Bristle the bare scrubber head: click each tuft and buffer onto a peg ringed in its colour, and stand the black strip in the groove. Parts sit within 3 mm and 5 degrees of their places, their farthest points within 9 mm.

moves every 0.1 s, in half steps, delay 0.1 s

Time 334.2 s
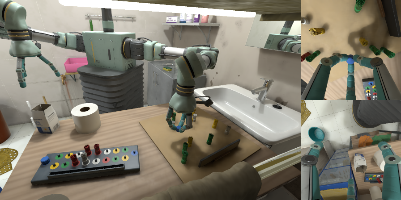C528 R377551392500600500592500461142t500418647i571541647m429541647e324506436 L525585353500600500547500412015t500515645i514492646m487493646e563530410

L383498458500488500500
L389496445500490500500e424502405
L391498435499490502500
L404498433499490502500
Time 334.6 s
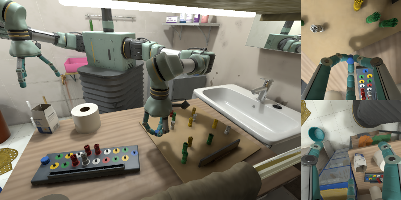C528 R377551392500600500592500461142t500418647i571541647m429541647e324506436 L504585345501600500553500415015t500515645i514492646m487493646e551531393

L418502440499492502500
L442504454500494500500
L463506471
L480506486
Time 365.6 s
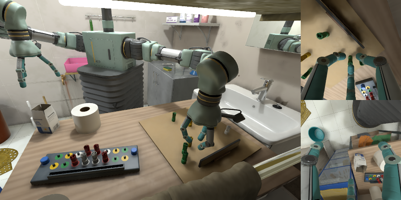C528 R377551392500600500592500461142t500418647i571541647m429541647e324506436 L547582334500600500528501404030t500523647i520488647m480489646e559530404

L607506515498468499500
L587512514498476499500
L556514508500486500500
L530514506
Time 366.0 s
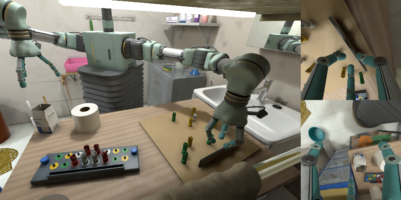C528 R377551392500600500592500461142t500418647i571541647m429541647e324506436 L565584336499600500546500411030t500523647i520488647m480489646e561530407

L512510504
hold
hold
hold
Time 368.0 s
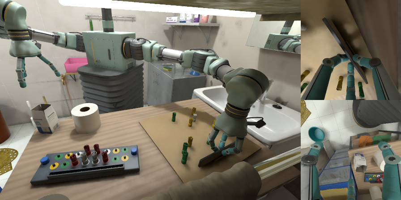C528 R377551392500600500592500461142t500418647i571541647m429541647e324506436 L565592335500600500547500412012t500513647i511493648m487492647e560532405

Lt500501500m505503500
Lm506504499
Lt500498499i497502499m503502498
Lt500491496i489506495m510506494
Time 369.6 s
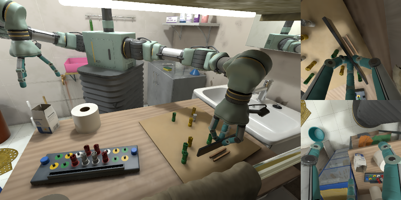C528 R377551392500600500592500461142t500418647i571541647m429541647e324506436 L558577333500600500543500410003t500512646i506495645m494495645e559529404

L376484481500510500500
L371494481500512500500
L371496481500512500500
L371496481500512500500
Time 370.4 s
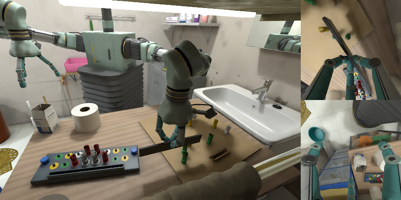C528 R377552392500600500592500461142t500418647i571541647m429541647e324506436 L512576325500600500531500405003t500512646i506495645m494495645e544531387

L371498481500510500500
L371498481499512502500
L371496481499512502500
L372496479499512502500
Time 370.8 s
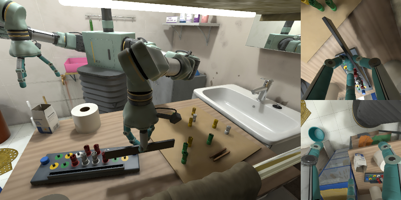C528 R377552392500600500592500461142t500418647i571541647m429541647e324506436 L489576321500600500524500403003t500512646i506495645m494495645e530531378

L371496481500510500500
L371496481500510500500e391488455
L381498484500510500500
L398500485
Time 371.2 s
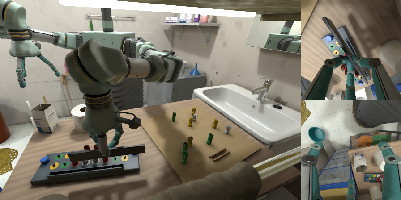C528 R377552392500600500592500461142t500418647i571541647m429541647e324506436 L466576317500600500517500402003t500512646i506495645m494495645e512530370

L422504491500506500500
L450508493
L474506498
L490504502497500501500
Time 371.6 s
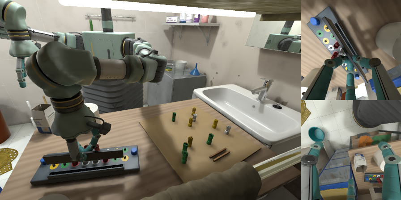C528 R377552392500600500592500461142t500418647i571541647m429541647e324506436 L455578315500600501515501401003t500512646i506495645m494495645e502530368

hold
hold
L501496503
hold
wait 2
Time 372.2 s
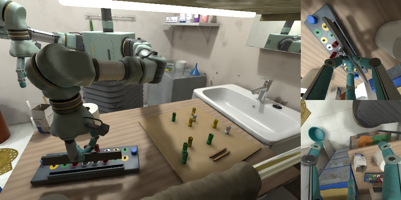C528 R377552392500600500592500461142t500418647i571541647m429541647e324506436 L455578315500600500515500401003t500512646i506495645m494495645e502530368

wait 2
L499504502500498504500
L501514503500496509500
L501522503498496513500
L501522503498498513500
L501518503497500510500
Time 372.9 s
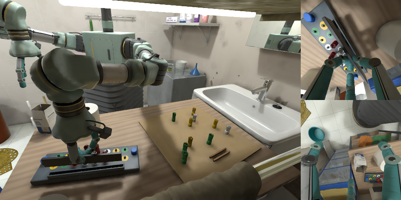C528 R377552392500600500592500461142t500418647i571541647m429541647e324506436 L455581315495600499517500401003t500512646i506495645m494495645e505534368

L501516503
L500514504
L500514504
L505508504
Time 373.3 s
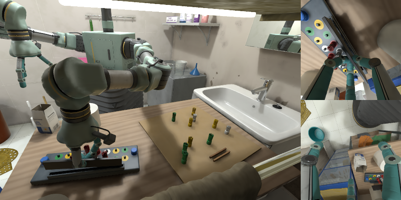C528 R377551392500600500592500461142t500418647i571541647m429541647e324506436 L455584315491600499516500401003t500512646i506495645m494495645e506537369

L510502503
L509500504501498498500
L505502503500500496500
L501506503
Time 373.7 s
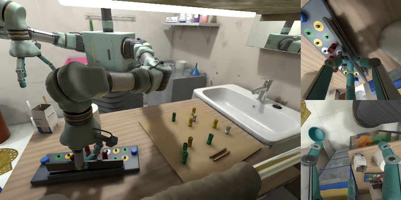C528 R377551392500600500592500461142t500418647i571541647m429541647e324506436 L456586316492600499517500401003t500512646i506495645m494495645e507537369

L499510502501500494500
L498514504502500492500
L496516503501500489500
L495518502501500489500
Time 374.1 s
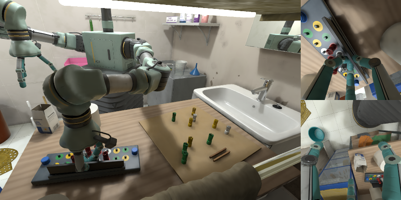C528 R377551392500600500592500461142t500418647i571541647m429541647e324506436 L456588315496600499517500401003t500512646i506495645m494495645e505538368

L495522502
L496522503
L498522504i481513486m518513486
hold
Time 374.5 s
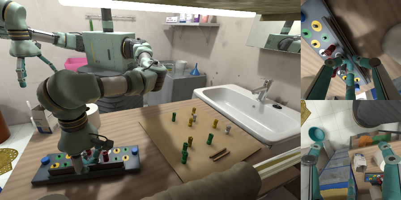C528 R377551393500600500592500461142t500418647i571541647m429541647e324506436 L456590315500600499517499401002t500512646i506495645m494495645e503538368

Li481512486m519513485
hold
hold
hold
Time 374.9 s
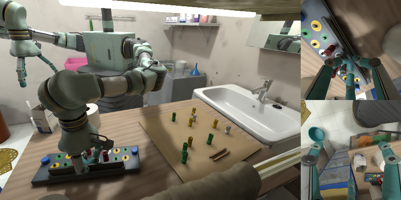C528 R377551393500600500592500461142t500418647i571541647m429541647e324506436 L456590315500600499517499401002t500512645i506495645m495494645e503538368

hold
L498510504
L498502504
L498496504
L498494504
L498492504
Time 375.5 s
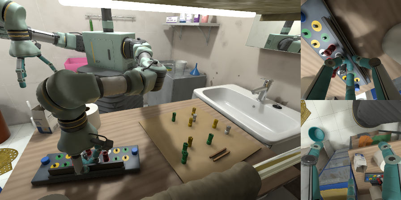C528 R377552392500600500592500461142t500418647i571541647m429541647e324506436 L456590315500600500517500401002t500512646i506495645m495495645e503538368

hold
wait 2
L498496504t500491496i490507494m510507494
L501498503t500499500i499500500m501500500
L501500503t500501500i501499500m499499500
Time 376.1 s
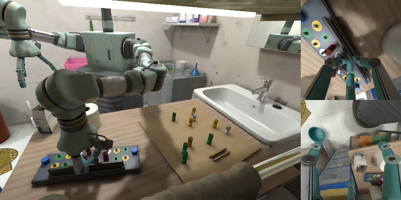C528 R377551392500600500592500461142t500418647i571541647m429541647e324506436 L456589315500600500517500401004t500513646i507494646m494494646e503537368

L501500503t500502499i502499499m498499499
L499494502t500503499i503499499m497499499
L498482504t500505500i507497500m493497500
L506468510t500505501i509497502m492497501
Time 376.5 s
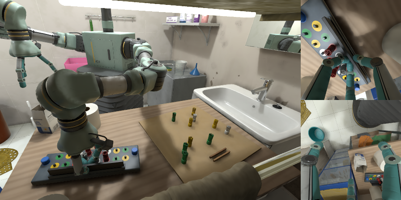C528 R377552392500600500592500461142t500418647i571541647m429541647e324506436 L456589315500600500517500401012t500517646i510492645m490492645e503537368

L525460521t500502501
L550462538i503499501
L578470554
L596480567t500502499i502499500m497499500
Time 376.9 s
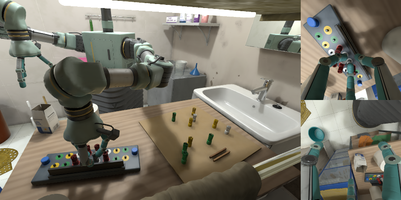C528 R377552392500600500592500461142t500418647i571541647m429541647e324506436 L463583321500600499517499401021t500519647i516491646m484490646e513534370

L606490574t500502499
L609494578t500502500
L609498578
L609498578
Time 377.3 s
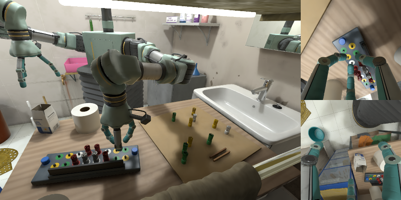C528 R377551392500600500592500461142t500418647i571541647m429541647e324506436 L482582334500600499517499401026t500521646i518490646m482489646e535534381

L609496578501502498500
L609496578
L609496578
L609498578
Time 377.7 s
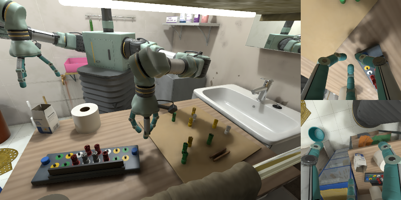C528 R377551392500600500592500461142t500418647i571541647m429541647e324506436 L502582347500600499516499401026t500521647i518490646m482489646e553533396

L609498578
L609498578
L607496577
L607496577
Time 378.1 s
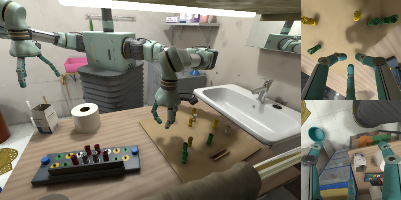C528 R377551392500600500592500461142t500418647i571541647m429541647e324506436 L522582361500600499516499401026t500521647i518490646m482489646e567529416

L607496577
L609498578
L609498578
L601500572
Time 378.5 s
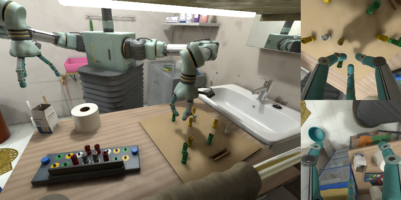C528 R377551392500600500592500461142t500418647i571541647m429541647e324506436 L542582375500600500516499401026t500521647i518490646m482489646e574522437

L588502561
L566504546
L542506532
L522506518
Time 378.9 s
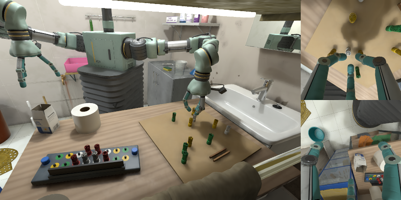C528 R377551392500600500592500461142t500418647i571541647m429541647e324506436 L555583384500600499516499401026t500521647i518490646m482489646e576518451

hold
L503500504500502500500
hold
hold
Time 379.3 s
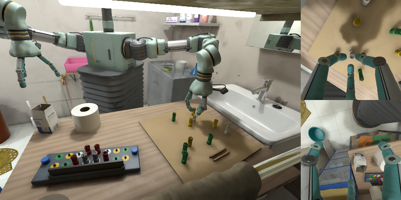C528 R377552392500600500592500461142t500418647i571541647m429541647e324506436 L556584384500600500515500401026t500521647i518490646m482489646e576518452

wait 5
L497498501
L496502498
L495510497
L495516497
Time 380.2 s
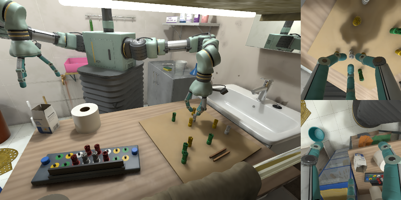C528 R377551392500600500592500461142t500418647i571541647m429541647e324506436 L556585384500600500515500401026t500521647i518490646m482489646e576519451

L496520498
L497522501
L499518502t500495500i496502500m503502500
L498514504
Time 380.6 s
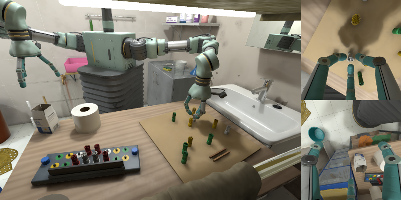C528 R377552392500600500592500461142t500418647i571541647m429541647e324506436 L556589384500600500515500401025t500520647i517490646m482489646e576519450

L499506502t500495500i496502500m503502500
Lt500495500i496503500m504502500
Lt500495500i496503500m504502500
Lt500495500i496503500m504502500
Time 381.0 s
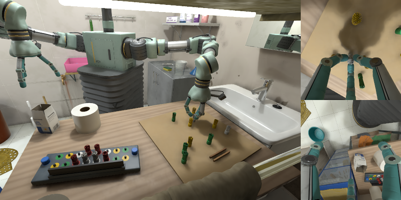C528 R377551392500600500592500461142t500418647i571541647m429541647e324506436 L556590383500600500515500401014t500514647i513492647m486492646e576520450

Lt500501500i501500500m501501500
Lt500491495i488507493m511507494
L499494502t500481489i477514484m522513485
L499484502t500480488i476514483m522513484
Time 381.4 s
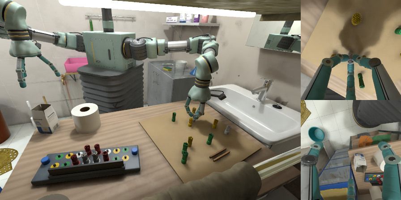C528 R377552392500600500592500461142t500418647i571541647m429541647e324506436 L556590383500600500515500401010t500512646i511493646m488493646e576520450

L495466502500496500500t500483490i479513485m520512486
L487446498500492500500
L466434488500486500500
L439432474500478500500
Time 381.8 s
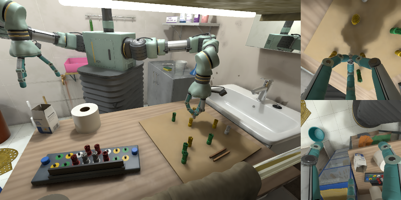C528 R377551392500600500592500461142t500418647i571541647m429541647e324506436 L554583383500600500519500402010t500512646i511493646m488493646e576518449

L412444461500474500500
L396462453500472500500
L387480449500472500500
L382490449500472500500
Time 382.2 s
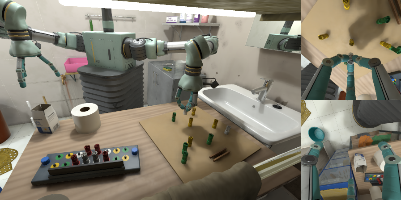C528 R377552392500600500592500461142t500418647i571541647m429541647e324506436 L537575374500600500535500406010t500512646i511493646m488493646e573521434

L381496448500472500500
L381496448500472500500
L382498446500472500500
L382496446499472502500e429540381
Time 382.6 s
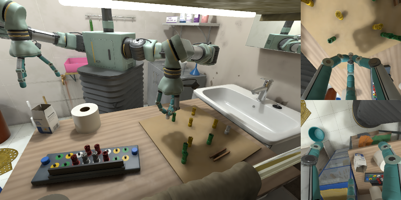C528 R377552392500600500592500461142t500418647i571541647m429541647e324506436 L515575364501600500551500414010t500512646i511493646m488493646e565530412

L381496448499472502500
L382496449500472500500
L382498449500472500500
L382498449500472500500
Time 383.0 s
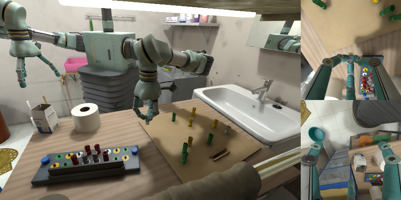C528 R377552392500600500592500461142t500418647i571541647m429541647e324506436 L494575355500600501565500424010t500512646i511493646m488493646e550535393

L381498448497472501500e398504417
L381496448498472499500e397494425
L383496447498470499500e393488432
L383496447500472500500e390488439
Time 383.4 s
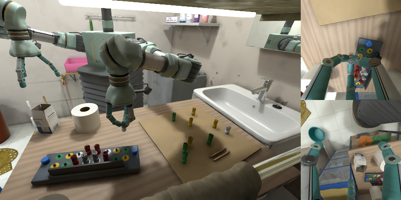C528 R377551392500600500592500461142t500418647i571541647m429541647e324506436 L473575345500600500578500437010t500512646i511493646m488493646e531534379

L382498449499472502500e386486446
L382496449497472501500
L390500452497474501500t500481489i476514483m522514484
L405502458497480501500t500482490i478514484m521513485
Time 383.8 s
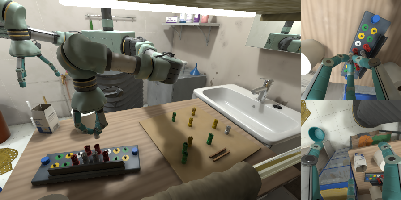C528 R377551392500600500592500461142t500418647i571541647m429541647e324505436 L452575335500600500588500452010t500512646i511493646m488493646e511532370

L428506469500486500500t500481489i476515483m522514484e418496480
L455506482t500483491i479513486m520512487e444494488
L478506491e470494494
hold
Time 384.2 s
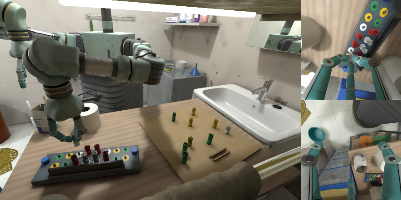C528 R377552392500600500592500461142t500418647i571541647m429541647e324506436 L442577330501600501591500458010t500512646i511493646m488493646e500531367

L497500501497500501500
hold
hold
hold
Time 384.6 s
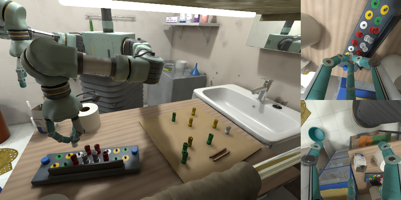C528 R377552392500600500592500461142t500418647i571541647m429541647e324506436 L441577330500600500591500458010t500512646i511493646m488493646e500531367

L501496503
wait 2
L503506504
L505514504
L505524504
L503526504
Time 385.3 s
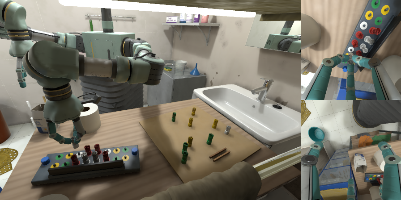C528 R377552392500600500592500461142t500418647i571541647m429541647e324506436 L442579330500600500591500458010t500512646i511493646m488493646e501532367

L501528503
L501524503
L501520503
L501516503
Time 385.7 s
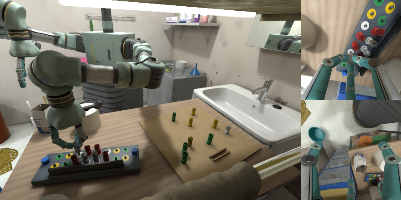C528 R377552392500600500592500461142t500418647i571541647m429541647e324506436 L442584330500600500591500457010t500512646i511493646m488493646e501536368

L499516502
L499516502
L498518504
L500516504
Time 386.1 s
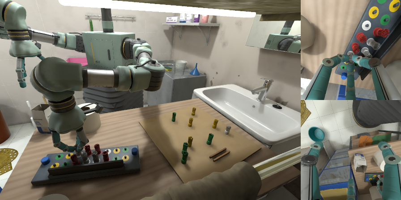C528 R377551392500600500592500461142t500418647i571541647m429541647e324506436 L442588330500600500591500458010t500512646i511493646m488493646e501538368

L501512503t500482489i478514484m521513485
L501512503t500480488i475515482m524514483
Lt500478486i473517479m526516480
Lt500477485i472518477m527517478
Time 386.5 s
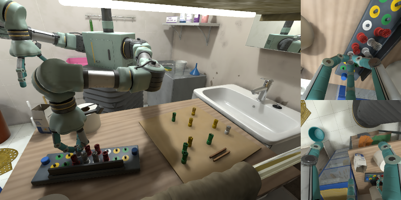C528 R377551392500600500592500461142t500418647i571541647m429541647e324506436 L442588330500600499591500458009t500512646i511494646m489493645e501538368

Lt500477486
Lm527516479
L501514503
L501520503
L501524503
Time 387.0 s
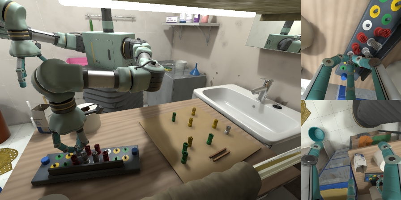C528 R377551392500600500592500461142t500418647i571541647m429541647e324506436 L442588330500600499591500458009t500511646i511494645m489493645e501538368

L501528503t500477485i471516477
hold
hold
hold
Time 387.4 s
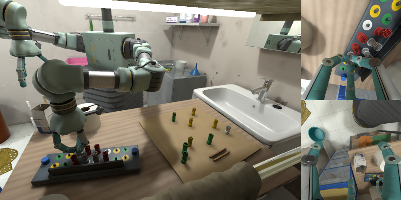C528 R377551393500600500592500461142t500418647i571541647m429541647e324506436 L442589330500600499591500458009t500512645i511494645m489493645e501539368

L501524503
L501514503
L501502503
L501496503
L500494504
L500492504
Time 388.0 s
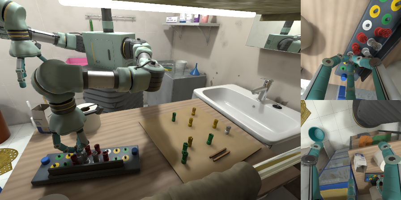C528 R377552392500600500592500461142t500418647i571541647m429541647e324506436 L442588330500600500591500458009t500512645i511494645m489493645e501538368

hold
Lt500482490i477513484m521513485
Li478513485m521513486
Lt500480489i475514482m524514483
Lt500483491i479512486m520512487
L501498503t500494497i492504496m507504496
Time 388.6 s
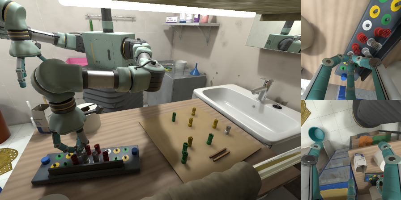C528 R377551392500600500592500461142t500418647i571541647m429541647e324506436 L442588330500600500591500457010t500512646i512494646m488493646e501538368

L501500503t500501500i501500500m499500500
Lt500502500i502499500m498499500
L501496503t500503500i502499500m498499500
L499486502
L504476502i501499500m499499500
L521466503
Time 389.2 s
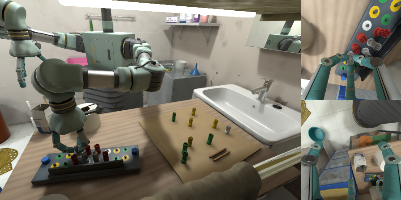C528 R377552392500600500592500461142t500418647i571541647m429541647e324506436 L442587330500600500591500458017t500516646i514492646m486491646e501537368

L545464504m500500499
L580472506t500501500
L606486507t500504500i503499500m498499500
L627496509i503498500m497499501
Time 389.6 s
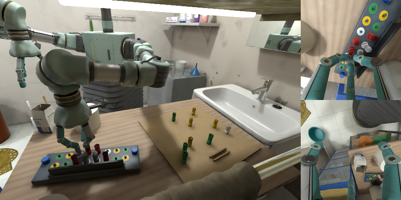C528 R377552392500600500592500461142t500418647i571541647m429541647e324506436 L451582330500600500591500458017t500517646i514491646m486491645e512534370

L632498512t500503500i503498500m497499501
L634498513
L633498514t500501501m498499501
L632498516
